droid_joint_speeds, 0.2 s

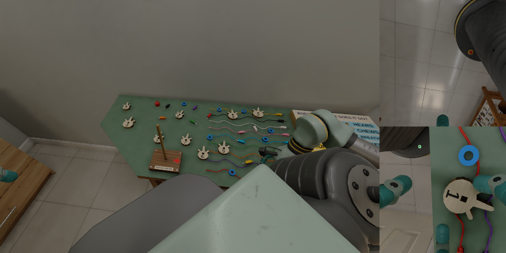R joints 113 133 -124 142 -135 114 -132, 92 -408 57, -8 25 -97, 29 -92 -26, 76, tips 0 -46 146, 40 23 147, -40 23 147. L joints 124 54 -94 125 -101 120 -58, 348 240 340, 0 0 -100, 0 -100 0, 142, tips 0 82 147, 71 -41 147, -71 -41 147. Torso joints 328. Base. Head -34 50. Camera 86 -44 598, 53 -36 -77, -56 -83 0

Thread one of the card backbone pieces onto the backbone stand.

[-0.04, -0.02, -0.24, -0.08, -0.04, -0.28, 0.10, 0.47, 0.000, 0.000, 0.000, 0.000, 0.000, 0.000, 0.000, 0.000, 0.000, 0.01, 0.00, 0.00, 0.00, 0.00, 0.01, -0.01, 0.00, 0.000, 0.000, 0.000, 0.000, 0.000, 0.000, 0.000, 0.000, 0.000, -0.003, 0.000, 0.000, 0.00, 0.00, 0.00]
